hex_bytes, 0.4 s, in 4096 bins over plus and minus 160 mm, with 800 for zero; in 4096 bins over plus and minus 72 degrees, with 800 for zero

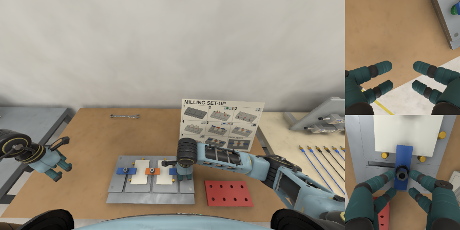R 49 584 154, 0 100 0, -10 0 100, 23, tips 19 -20 131, 19 20 131, -19 19 131, -19 -20 131. L -449 507 143, -1 100 0, 82 1 -58, 29, tips 19 23 109, 19 -23 109, -19 -23 109, -19 23 109. Base. Head 0 50. Camera 669, 0 76 65, 100 0 0

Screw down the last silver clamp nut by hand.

8578B47FE80A803264CB2800800800800800800800800800800800800800800800800800800BC4800800800800800800800800800800800800800800800800800
